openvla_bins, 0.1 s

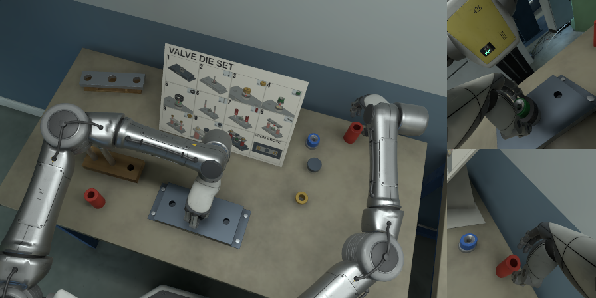R 413 -80 1186, 0 41 91, -20 -89 41, 49, tips 13 18 134, 26 83 136, 7 83 136, -11 43 71. L -70 169 1114, 1 42 91, 37 -85 38, 51, tips 13 -17 134, 25 -86 135, 6 -84 135, -11 -45 61. Base. Camera 1157, -1 -41 -91

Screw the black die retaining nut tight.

128 128 128 128 128 128 120 128 128 128 128 128 128 128 128 128 128 128 128 128 128 127 128 140 155 86 128 128 128 128 128 128 128 128 128 129 127 128 128 128 128
